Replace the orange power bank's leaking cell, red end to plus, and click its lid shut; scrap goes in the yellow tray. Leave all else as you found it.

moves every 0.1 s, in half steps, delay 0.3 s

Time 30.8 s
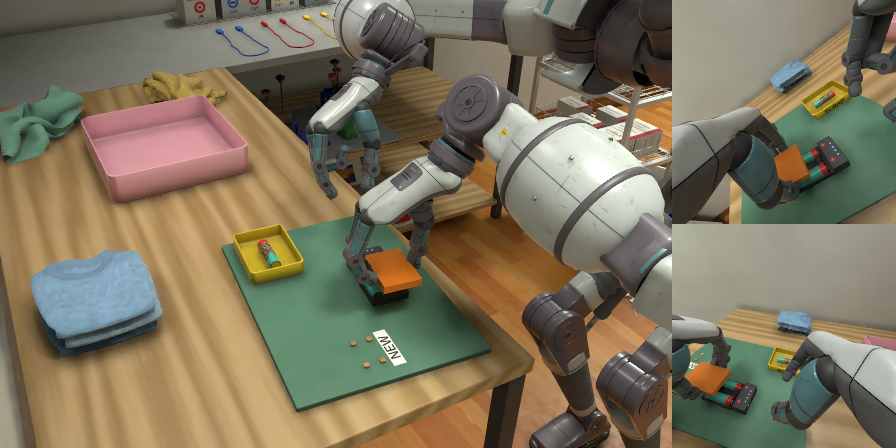C533 R505640491514591460406500466023t521528653i522588655m509554592e517612636 L519650453500600499593501536051t522480653i529409655m507408655e611618369

hold
L493508515502500500500
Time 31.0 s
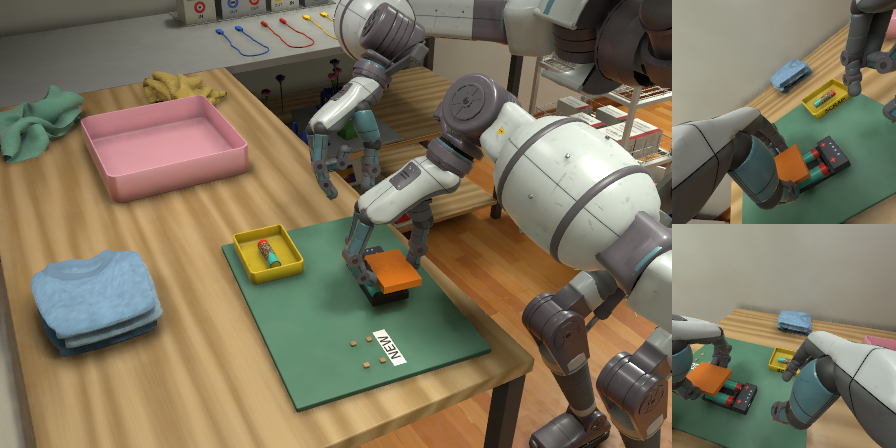C533 R505640491514591460406500466023t521528653i522588655m509554592e517612636 L519650452500600498593501536051t522480653i529409655m507408655e610618370

L488518529
L484530535502502500500
L486534531
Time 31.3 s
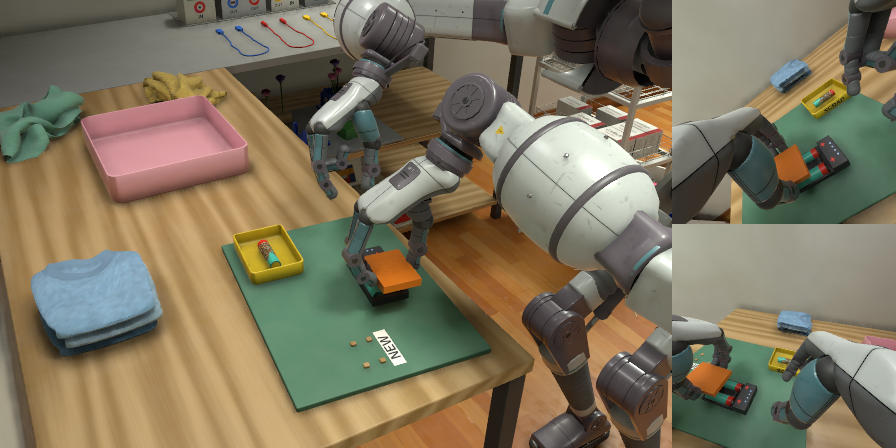C533 R505640491515591460406500466023t521528653i522588655m509554592e517612636 L519650453500600498593501536051t522480653i529409655m507408655e610618370

L491532521
L497528508e498512502
